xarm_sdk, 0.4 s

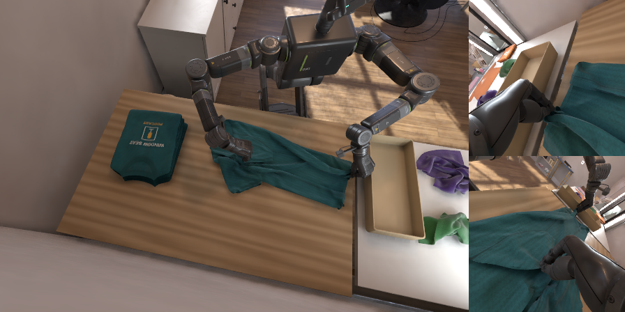R 419 -387 50, 0 4 -100, 11 99 4, 0, tips 13 43 124, 22 48 125, 6 52 127, -13 47 122, -28 49 109. L 594 78 52, 0 0 -100, -90 -43 0, 0, tips 12 -48 123, 22 -47 125, 1 -51 127, -13 -47 122, -28 -49 110. Base. Camera 875 -482 1070, -40 5 -92, 14 99 -1
right.set_servo_cartesian([419.0, -387.1, 49.7, 177.9, -0.1, 173.4])
right.set_gripper_position(0)
right.move_thumb(13.5, 43.1, 124.2)
right.move_index(21.6, 48.2, 125.0)
right.move_middle(6.5, 52.1, 126.7)
right.move_ring(-12.9, 47.2, 122.1)
right.move_little(-27.9, 49.3, 109.2)
left.set_servo_cartesian([593.8, 78.2, 52.2, -180.0, -0.1, -64.6])
left.set_gripper_position(0)
left.move_thumb(12.5, -48.3, 122.9)
left.move_index(21.6, -47.1, 124.6)
left.move_middle(1.1, -51.1, 126.6)
left.move_ring(-12.5, -47.1, 121.5)
left.move_little(-27.8, -48.7, 109.5)
base.move(0.0, 0.0, 0.0)

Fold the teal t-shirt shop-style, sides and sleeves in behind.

right.set_servo_cartesian([466.9, -364.0, 48.9, 178.0, 0.0, 177.5])
right.move_thumb(19.5, 78.9, 103.6)
right.move_index(18.5, 28.5, 114.7)
right.move_middle(4.9, 38.8, 119.5)
right.move_ring(-12.8, 47.4, 122.0)
right.move_little(-27.8, 49.5, 109.1)
left.set_servo_cartesian([607.6, 113.2, 52.7, -180.1, 0.0, -60.4])
left.move_thumb(19.6, -79.3, 105.2)
left.move_index(18.2, -27.9, 114.9)
left.move_middle(4.4, -39.2, 119.8)
left.move_little(-27.8, -48.6, 109.5)
base.move(-20.2, 8.9, -3.9)
